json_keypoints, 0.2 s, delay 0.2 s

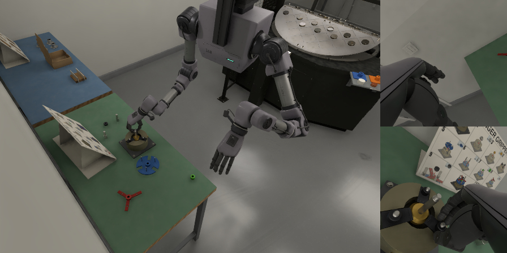R 369 -360 85, -3 -7 -100, 87 -50 1, 20, tips 15 29 124, 22 64 125, 5 64 125, -11 40 66, -27 37 60. L 440 270 409, 0 0 -100, -100 0 0, 96, tips 15 12 123, 26 -105 124, 5 -106 125, -16 -106 122, -40 -102 103. Base. Camera 997 478 1193, -57 -39 -72, -61 79 5
{"right": {"points": [372.9, -350.8, 204.8, 352.0, -349.8, 85.0, 386.4, -369.6, 85.4], "thumb": [14.7, 29.4, 124.1], "index": [22.0, 64.2, 125.4], "middle": [5.0, 64.0, 125.3], "ring": [-11.3, 39.9, 65.9], "little": [-27.0, 37.3, 59.6]}, "left": {"points": [440.5, 269.7, 529.3, 382.4, 269.7, 409.4, 498.4, 269.7, 409.3], "thumb": [15.0, 12.0, 123.1], "index": [25.9, -105.4, 124.4], "middle": [5.0, -106.2, 125.3], "ring": [-16.1, -106.3, 121.7], "little": [-39.7, -102.0, 103.2]}, "base": [0.0, 0.0, 0.000]}

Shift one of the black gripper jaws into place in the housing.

{"right": {"points": [372.9, -350.9, 204.8, 360.5, -354.7, 85.1, 377.8, -364.7, 85.3], "thumb": [15.7, 37.8, 122.4], "index": [21.6, 57.0, 124.3], "middle": [5.0, 56.7, 123.8], "ring": [-11.3, 39.9, 64.9], "little": [-27.0, 37.8, 58.7]}, "left": {"points": [440.2, 269.6, 529.5, 382.2, 269.5, 409.6, 498.2, 269.5, 409.5]}, "base": [-0.2, -0.1, 0.000]}
